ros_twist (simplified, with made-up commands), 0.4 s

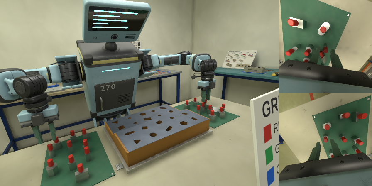R 368 -372 84, 1 0 -100, 6 100 0, 34. L 403 474 58, -1 0 -100, -6 100 0, 34. Base. Camera 945 -258 378, -85 43 -29, 47 88 -7

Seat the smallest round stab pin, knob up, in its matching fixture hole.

right_twist: {linear: {x: 0.000, y: 0.000, z: 0.000}, angular: {x: 0.00, y: 0.00, z: 0.00}}
right_gripper: {position: 0.034}
left_twist: {linear: {x: -0.001, y: 0.000, z: -0.025}, angular: {x: 0.00, y: 0.00, z: 0.00}}
left_gripper: {position: 0.034}
cmd_vel: {linear: {x: 0.000, y: 0.000}, angular: {z: 0.000}}
